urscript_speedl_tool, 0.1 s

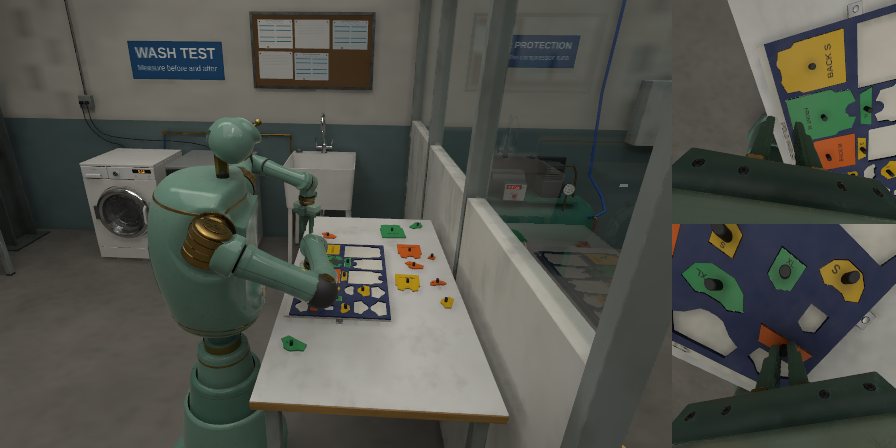R -68 801 1220, 0 100 0, 69 0 -72, 11. L -115 702 1610, 0 100 1, 85 1 -52, 26. Base. Camera 827, 0 39 92, 100 -1 0

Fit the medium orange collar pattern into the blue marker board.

speedl(in_tool([0.003, 0.000, 0.014, 0.00, 0.00, 0.00]), a=5) # right
rq_move(255) # right
speedl(in_tool([0.000, 0.000, 0.000, 0.00, 0.00, 0.00]), a=5) # left
rq_move(194) # left
set_base([0.000, 0.000, 0.00])
